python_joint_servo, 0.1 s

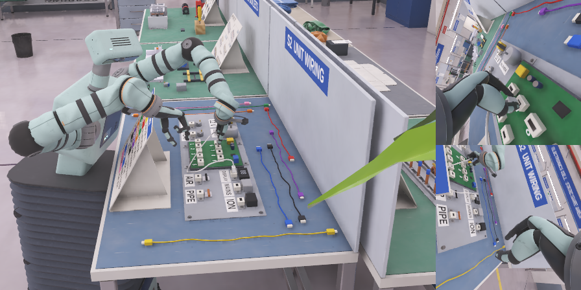R joints 106 117 -60 117 134 -70 -1, 486 -346 1073, 32 -13 -94, 68 72 13, 17, tips 13 19 104, 12 60 105, 6 36 62. L joints 136 37 -125 88 -92 114 -60, 510 144 855, -18 -5 -98, 25 -97 0, 5, tips 13 -26 104, 13 -50 105, 5 -38 55. Torso joints 120. Base. Camera 821 -1627 1660, -16 89 -42, 99 17 -2
right.servo_j([1.845, 2.043, -1.052, 2.048, 2.344, -1.215, -0.011])
right.gripper.move(0.017)
right.move_thumb(0.013, 0.019, 0.104)
right.move_index(0.012, 0.060, 0.105)
right.move_middle(0.006, 0.036, 0.062)
left.servo_j([2.367, 0.639, -2.177, 1.539, -1.603, 1.994, -1.053])
left.gripper.move(0.005)
left.move_thumb(0.013, -0.026, 0.104)
left.move_index(0.013, -0.050, 0.105)
left.move_middle(0.005, -0.038, 0.055)
torso.move(0.120)
base.move(0.000, 0.000, 0.000)

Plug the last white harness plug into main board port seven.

right.move_index(0.012, 0.059, 0.105)
right.move_middle(0.005, 0.036, 0.062)
left.servo_j([2.359, 0.633, -2.178, 1.534, -1.605, 1.990, -1.049])
left.gripper.move(0.001)
left.move_thumb(0.013, -0.032, 0.103)
left.move_index(0.014, -0.045, 0.103)
